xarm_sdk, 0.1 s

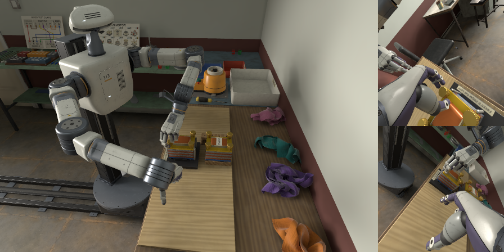R 628 -297 143, 0 1 -100, -41 91 1, 96, tips 15 -10 123, 24 103 125, 6 105 125, -10 40 66, -21 39 60. L 496 -82 134, 1 2 -100, 2 100 2, 35, tips 16 -22 124, 23 -72 125, 6 -72 125, -10 -41 63, -21 -40 56. Base. Camera 963 -698 807, -41 68 -61, 86 50 -2
right.set_servo_cartesian([627.6, -297.5, 142.8, 179.7, 0.1, -156.0])
right.set_gripper_position(850)
right.move_thumb(14.7, -10.4, 123.2)
right.move_index(23.7, 102.8, 125.3)
right.move_middle(6.3, 104.7, 125.3)
right.move_ring(-9.7, 40.3, 65.9)
right.move_little(-21.4, 38.8, 59.6)
left.set_servo_cartesian([495.9, -82.2, 133.8, 179.1, 0.4, 178.9])
left.set_gripper_position(307)
left.move_thumb(15.7, -22.4, 124.1)
left.move_index(23.3, -72.2, 125.2)
left.move_middle(5.8, -71.8, 125.3)
left.move_ring(-9.8, -40.6, 62.5)
left.move_little(-21.3, -39.6, 56.5)
base.move(0.0, 0.0, 0.0)

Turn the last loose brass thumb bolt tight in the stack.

right.set_servo_cartesian([627.5, -298.2, 142.4, 179.7, 0.1, -156.0])
right.move_thumb(14.8, -10.4, 123.2)
right.move_index(23.7, 104.4, 125.3)
right.move_middle(6.2, 104.4, 125.3)
right.move_ring(-9.7, 40.4, 65.7)
right.move_little(-21.2, 38.7, 59.6)
left.set_servo_cartesian([495.2, -83.2, 134.1, 179.4, 0.0, 197.9])
left.set_gripper_position(304)
left.move_thumb(14.8, -22.4, 124.1)
left.move_index(24.1, -70.9, 124.9)
left.move_middle(5.7, -72.4, 124.4)
left.move_ring(-9.8, -40.8, 63.8)
left.move_little(-21.3, -38.6, 58.5)
base.move(0.1, 0.0, 0.0)
